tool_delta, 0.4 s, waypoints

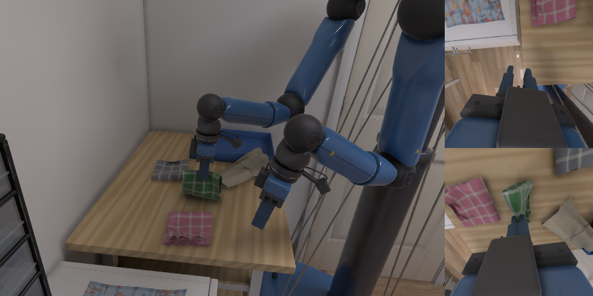R -28 477 779, -5 100 7, 1 -7 100, 4. L 115 433 529, -26 97 0, 33 8 94, 24. Base. Camera 583, 3 44 90, 100 -6 0

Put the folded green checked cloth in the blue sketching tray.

R502521459513509509501 L500500500 B500500500
